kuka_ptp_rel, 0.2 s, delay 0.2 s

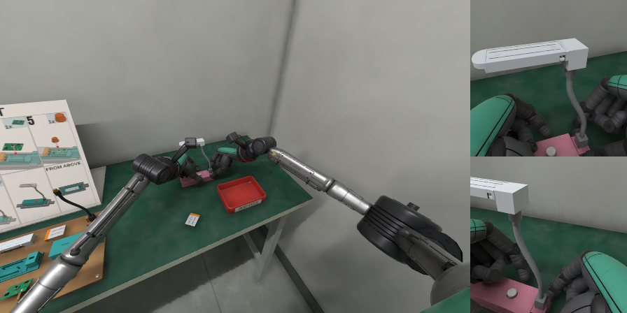R joints 58 39 -49 83 -105 49 -154, 628 -103 19, -10 57 -81, 98 18 0, 8, tips 17 32 123, 15 63 125, 6 45 62, -10 43 56, -22 41 51. L joints 50 13 -43 88 24 -61 65, 621 -56 27, 8 -58 -81, -99 -13 0, 31, tips 15 -15 124, 15 -78 125, 6 -44 75, -10 -40 66, -21 -39 60. Torso joints 203. Base. Camera 165 -27 445, 76 -26 -60, -29 -96 5

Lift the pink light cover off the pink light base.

R: GRIP(0.0)
L: PTP_REL {A1 0.12, A2 -0.48, A3 -0.15, A4 -0.63, A5 -0.29, A6 0.26, A7 0.07}
L: GRIP(30.2)
